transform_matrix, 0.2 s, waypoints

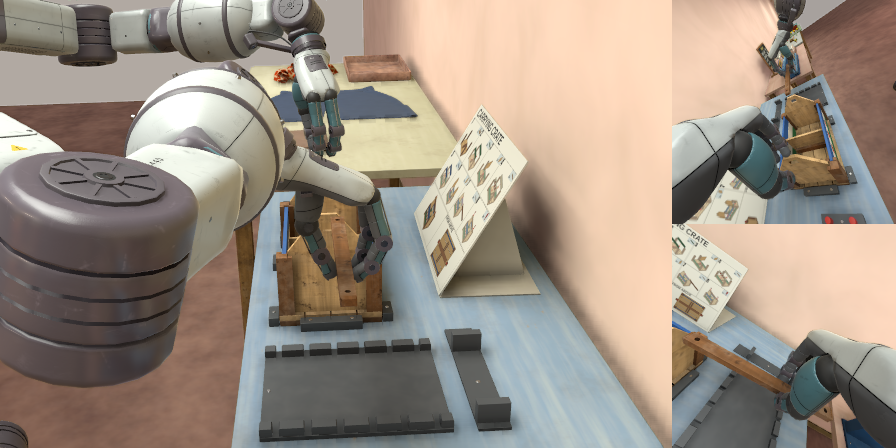R 623 -204 200, 7 -2 -100, 96 -26 7, 15, tips 21 39 153, 30 73 155, 5 74 154. L 720 244 223, 2 -6 -100, -8 100 -6, 24, tips 22 -36 153, 30 -80 154, 6 -80 155. Base. Camera 353 -1053 623, 27 88 -38, 95 -30 -3
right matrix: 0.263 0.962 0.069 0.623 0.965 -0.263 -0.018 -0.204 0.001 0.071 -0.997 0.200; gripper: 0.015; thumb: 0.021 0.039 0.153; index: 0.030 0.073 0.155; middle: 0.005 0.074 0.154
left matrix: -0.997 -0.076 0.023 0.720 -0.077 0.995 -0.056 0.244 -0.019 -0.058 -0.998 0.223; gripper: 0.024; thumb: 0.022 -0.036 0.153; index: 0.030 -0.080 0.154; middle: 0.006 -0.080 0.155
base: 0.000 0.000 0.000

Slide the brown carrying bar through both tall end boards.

right matrix: 0.255 0.965 0.054 0.610 0.967 -0.254 -0.020 -0.197 -0.006 0.057 -0.998 0.177; gripper: 0.000; thumb: 0.023 0.055 0.148; index: 0.029 0.061 0.151; middle: 0.006 0.069 0.152
left matrix: -0.969 -0.246 0.034 0.721 -0.248 0.968 -0.050 0.257 -0.020 -0.057 -0.998 0.222; gripper: 0.025; thumb: 0.022 -0.035 0.153; index: 0.030 -0.081 0.154
